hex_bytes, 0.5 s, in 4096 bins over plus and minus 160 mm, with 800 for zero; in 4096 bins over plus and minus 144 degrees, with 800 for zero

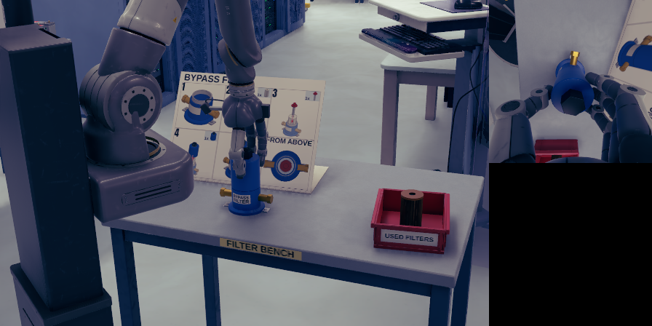R -21 644 1608, 0 100 3, 27 -3 96, 64, tips 0 -42 176, 30 35 178, 0 46 178, -30 33 177. Base. Camera 768, -1 37 93, 100 3 0

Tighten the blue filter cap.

8218128087FF7E6B63AD5800800800800800800800800800800800800800800800
